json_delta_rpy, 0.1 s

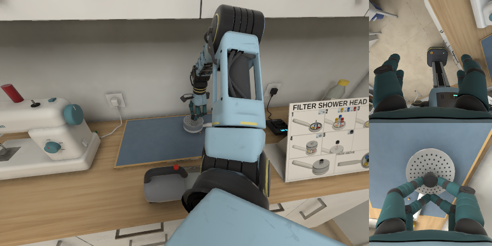R 291 -644 84, 1 1 -100, 74 -68 0, 20, tips 19 -18 130, 19 18 130, -19 6 127, -19 -5 127. L 517 148 431, 0 0 -100, 0 -100 0, 112, tips 19 66 131, 19 -66 131, -19 -66 131, -19 66 131. Base. Head -64 40. Camera 89 -77 533, 34 -69 -64, -90 -44 0

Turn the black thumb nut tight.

{"right": {"position": {"x": 0.0, "y": 0.4, "z": -0.1}, "rotation": {"roll": 0.1, "pitch": -0.1, "yaw": -0.2}, "thumb": {"thumb_x": 0.0, "thumb_y": -5.1, "thumb_z": 1.0}, "index": {"index_x": 0.0, "index_y": 7.1, "index_z": 2.0}, "middle": {"middle_x": 0.0, "middle_y": 4.6, "middle_z": 1.5}, "ring": {"ring_x": 0.0, "ring_y": -4.6, "ring_z": 1.5}}, "left": {"position": {"x": 0.6, "y": 0.5, "z": -0.3}}}
